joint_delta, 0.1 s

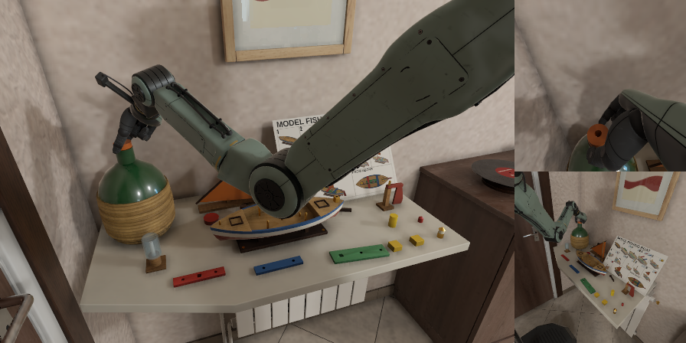R joints -35 36 84 -13 -70 68, 724 443 279, 21 58 -79, 94 -34 0, 30, tips 19 22 148, 20 90 150, 8 53 79, -13 51 70. Torso joints 758. Camera -116 338 569, 85 -27 -46, -32 -95 -3

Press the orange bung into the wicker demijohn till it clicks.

R501506510502484495499t500501500m500499511r500498509
